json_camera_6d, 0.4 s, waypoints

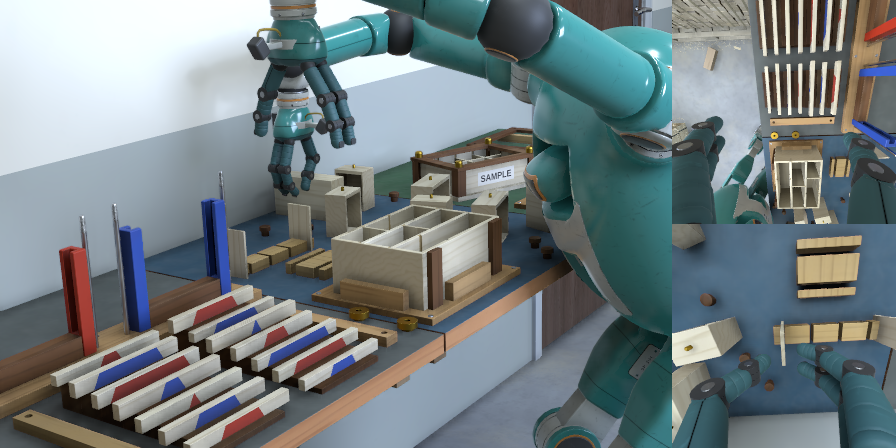R -71 -71 2034, 5 96 26, -60 24 -77, 28, tips 0 -23 145, 12 22 146, -12 22 146. L -46 -123 1454, 5 96 27, -75 -14 65, 126, tips 0 75 145, 12 -74 147, -12 -74 147. Base. Camera 598, -5 -96 -27
{"right": {"position": [-0.071, -0.071, 2.034], "rotation": [0.802, 0.121, -0.585, -0.595, 0.236, -0.768], "gripper": 0.028, "thumb": [0.000, -0.023, 0.145], "index": [0.012, 0.022, 0.146], "middle": [-0.012, 0.022, 0.146]}, "left": {"position": [-0.046, -0.123, 1.454], "rotation": [-0.663, 0.232, -0.712, -0.747, -0.139, 0.650], "gripper": 0.126, "thumb": [0.000, 0.075, 0.145], "index": [0.012, -0.074, 0.147], "middle": [-0.012, -0.074, 0.147]}, "base": [0.000, 0.000, 0.000]}

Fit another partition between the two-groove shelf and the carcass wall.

{"right": {"position": [-0.070, -0.053, 2.040], "rotation": [0.802, 0.121, -0.585, -0.595, 0.236, -0.768], "gripper": 0.018, "thumb": [0.000, -0.017, 0.146], "index": [0.012, 0.018, 0.146], "middle": [-0.012, 0.018, 0.146]}, "left": {"position": [-0.046, -0.123, 1.454], "rotation": [-0.663, 0.232, -0.712, -0.747, -0.139, 0.650], "gripper": 0.126, "thumb": [0.000, 0.075, 0.145], "index": [0.012, -0.074, 0.147], "middle": [-0.012, -0.074, 0.147]}, "base": [0.000, 0.000, 0.000]}
